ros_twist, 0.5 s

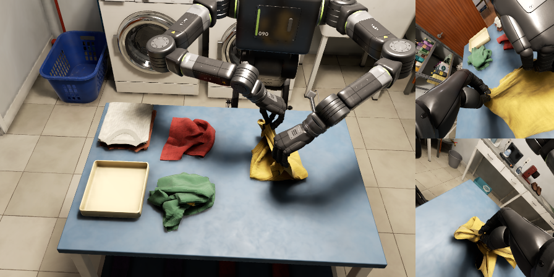R 406 5 131, 0 0 -100, -21 98 0, 0, tips 12 40 124, 22 50 126, 1 51 125, -13 47 122, -27 49 110. L 563 47 131, 0 0 -100, -29 96 0, 0, tips 15 -42 125, 22 -54 126, 5 -52 125, -13 -47 122, -28 -49 109. Base. Camera 1363 -101 1034, -68 -7 -73, -12 99 2

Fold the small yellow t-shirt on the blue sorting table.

right_twist: {linear: {x: -0.006, y: 0.020, z: 0.012}, angular: {x: 0.00, y: 0.00, z: 0.00}}
right_gripper: {position: 0.000}
right_thumb: {thumb_x: 0.000, thumb_y: 0.000, thumb_z: 0.000}
right_index: {index_x: 0.000, index_y: 0.000, index_z: 0.000}
right_middle: {middle_x: 0.000, middle_y: 0.000, middle_z: 0.000}
right_ring: {ring_x: 0.000, ring_y: 0.000, ring_z: 0.000}
right_little: {little_x: 0.000, little_y: 0.000, little_z: 0.000}
left_twist: {linear: {x: -0.005, y: 0.018, z: 0.013}, angular: {x: 0.00, y: 0.00, z: -0.01}}
left_gripper: {position: 0.000}
left_thumb: {thumb_x: 0.000, thumb_y: 0.000, thumb_z: 0.000}
left_index: {index_x: 0.000, index_y: 0.000, index_z: 0.000}
left_middle: {middle_x: 0.000, middle_y: 0.000, middle_z: 0.000}
left_ring: {ring_x: 0.000, ring_y: 0.000, ring_z: 0.000}
left_little: {little_x: 0.000, little_y: 0.000, little_z: 0.000}
cmd_vel: {linear: {x: 0.000, y: 0.000}, angular: {z: 0.000}}
